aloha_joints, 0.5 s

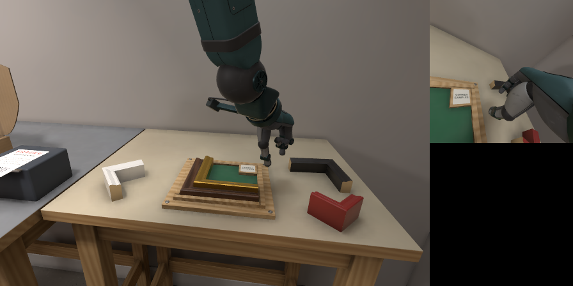R joints 29 50 105 -24 2, 612 -285 75, 19 -7 -98, 84 -50 20, 24, tips 15 20 124, 15 74 125, 7 44 74. Torso joints 730. Camera 98 -302 296, 89 28 -36, 31 -95 2
[0.504, 0.877, 1.829, -0.411, 0.041, 0.25, 0.015, 0.020, 0.124, 0.015, 0.074, 0.125, 0.007, 0.044, 0.074, 0.730]

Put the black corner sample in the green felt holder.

[0.612, 1.083, 1.554, -0.519, 0.597, 0.25, 0.015, 0.019, 0.124, 0.015, 0.074, 0.125, 0.007, 0.044, 0.075, 0.730]
